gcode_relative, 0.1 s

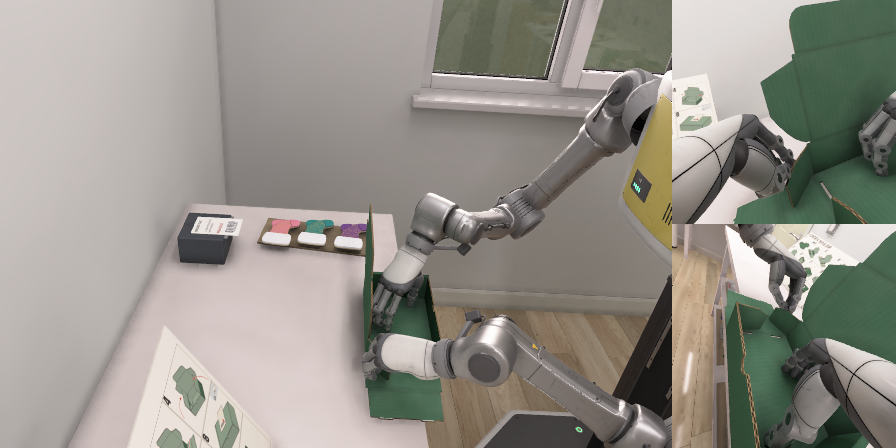R 548 -38 818, 0 0 -100, 68 74 0, 83, tips 11 2 134, 25 101 136, 6 101 134, -11 103 131. L 607 140 848, 29 -42 -86, -94 2 -33, 0, tips 19 -52 128, 28 -57 136, 6 -48 132, -11 -55 131. Base. Camera 721 858 1598, -2 -85 -53, -100 -1 6

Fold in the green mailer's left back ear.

T1 G91 G1 X0.0 Y0.0 Z0.0 A0.0 B0.0 C0.0 S84.4
T2 G91 G1 X-6.9 Y-4.7 Z0.8 A1.2 B-0.7 C0.4 S0.0
T2 M100 (thumb) -1.1 4.4 1.8
T2 M100 (index) 0.6 -2.5 1.2
T2 M100 (middle) 0.1 -1.2 0.9
